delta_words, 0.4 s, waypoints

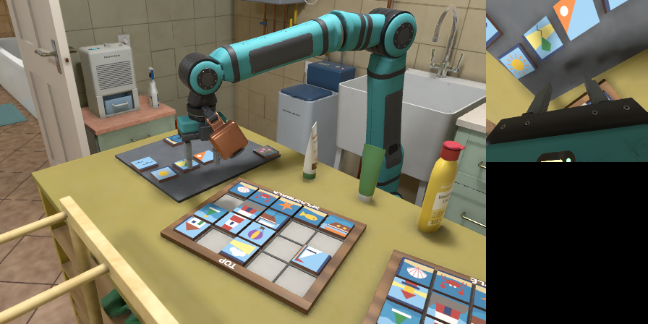R -98 449 844, -2 100 0, 92 1 38, 60. Camera 507, 0 47 88, 100 -1 0

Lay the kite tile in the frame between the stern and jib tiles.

R left 54 down 14 away 59 ccw 18 tipright 1
